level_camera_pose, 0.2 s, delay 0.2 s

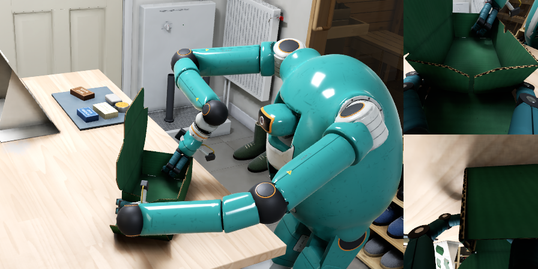R -33 873 1516, -52 85 9, -15 1 -99, 24, tips 0 -18 128, 12 26 130, -12 22 130. L -72 878 1301, 11 47 88, 99 2 -13, 126, tips 0 83 140, 12 -81 141, -12 -80 142. Base. Camera 900, 3 44 89, 100 -7 0
R492718629448585509485501401024t500500500i500500500m500500500 L482720575511547588599502487126t500500500i500500500m500500500 B500500500

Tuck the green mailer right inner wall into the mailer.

R492718629448585509485502401000t500514494i500486496m500485494 L482720575511547587599501486126t500478508i500519507m500518506
